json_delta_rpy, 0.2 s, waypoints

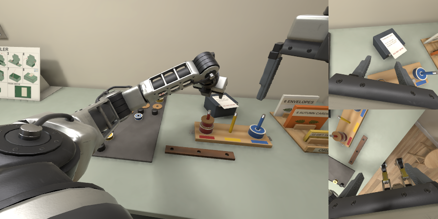R 399 64 321, 0 0 -100, 0 -100 0, 110. L 611 339 160, 66 18 -73, 27 -96 1, 64. Base. Head 48 34. Camera 100 65 449, 56 61 -56, 74 -67 0

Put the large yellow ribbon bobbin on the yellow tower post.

{"right": {"position": {"x": -0.3, "y": -0.2, "z": 0.4}}, "left": {"position": {"x": -7.5, "y": 53.6, "z": -7.2}, "rotation": {"roll": 0.0, "pitch": -0.1, "yaw": 0.4}}}
